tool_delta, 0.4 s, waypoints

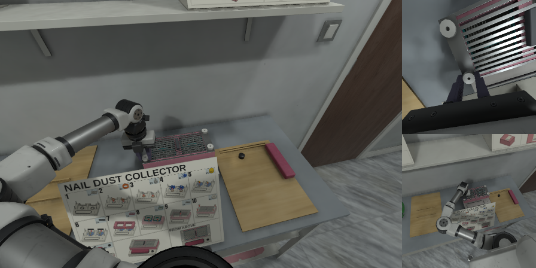R -223 561 450, 0 100 0, 100 0 10, 25. Base. Camera 672, 0 70 72, 100 0 0

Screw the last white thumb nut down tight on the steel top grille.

R500499499500500497515 B500500500
